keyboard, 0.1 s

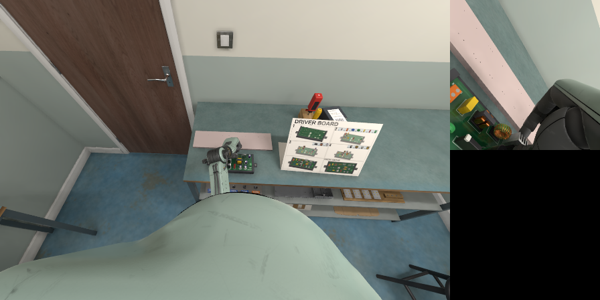R 60 837 513, 43 90 6, 10 -12 99, 2, tips 19 42 148, 21 73 150, 9 53 77, -13 50 68. Base. Camera 899, 0 84 54, 100 0 0

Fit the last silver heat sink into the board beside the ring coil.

> z3 middle 0 0 1 ring 0 0 1
